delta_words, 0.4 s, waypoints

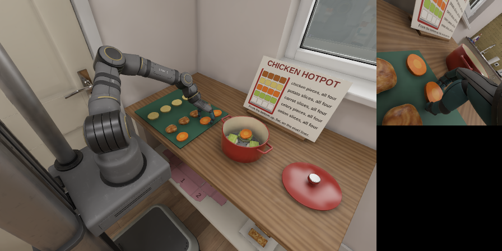R 60 605 710, 0 100 0, 85 0 -52, 42, tips 13 11 105, 18 66 105, 3 65 105. Base. Camera 625, -3 67 74, 100 4 0

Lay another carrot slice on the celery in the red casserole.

R left 1 up 20 away 1 close 15t501507500i500495500m500498499 B500500500
